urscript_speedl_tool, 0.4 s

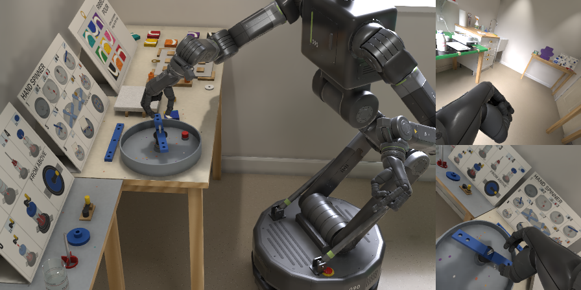R -177 1026 1649, 0 100 0, -99 0 -17, 32, tips 15 23 125, 24 70 125, 7 70 125, -10 40 66, -21 39 59. L 387 997 1166, -65 57 -50, -61 0 79, 0, tips 21 -44 81, 17 -48 124, 6 -44 74, -10 -41 66, -22 -39 60. Base. Camera 1162, 0 57 82, 100 0 0

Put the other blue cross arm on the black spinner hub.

speedl(in_tool([-0.004, -0.006, -0.004, -0.01, 0.00, 0.00]), a=5) # right
rq_move(170) # right
set_thumb([0.000, 0.000, 0.000]) # right
set_index([0.000, 0.000, 0.000]) # right
set_middle([0.000, 0.000, 0.000]) # right
set_ring([0.000, 0.000, 0.000]) # right
set_little([0.000, 0.000, 0.000]) # right
speedl(in_tool([-0.002, 0.000, -0.008, 0.00, 0.01, 0.00]), a=5) # left
rq_move(255) # left
set_thumb([0.000, 0.000, 0.000]) # left
set_index([0.000, 0.000, 0.000]) # left
set_middle([0.000, 0.000, 0.000]) # left
set_ring([0.000, 0.000, 0.000]) # left
set_little([0.000, 0.000, 0.000]) # left
set_base([0.081, 0.019, -0.120])
